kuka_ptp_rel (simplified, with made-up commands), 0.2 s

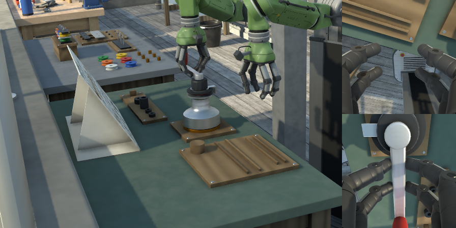R joints -10 2 52 61 115 153 144, 533 -122 185, 0 -1 -100, 94 -33 0, 11, tips 19 -14 145, 18 13 145, -18 13 145, -18 -14 145. L joints -7 -14 72 50 127 138 -140, 504 148 168, 0 0 -100, -6 -100 0, 46, tips 19 31 147, 18 -31 147, -18 -31 147, -18 32 147. Torso joints 814. Base. Camera 1636 1261 686, -55 -76 -34, -79 61 -7

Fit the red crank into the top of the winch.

R: PTP_REL {A1 1.11, A2 -0.63, A3 -1.30, A4 2.67, A5 2.94, A6 -0.92, A7 0.58}
R: GRIP(0.0)
L: GRIP(46.5)
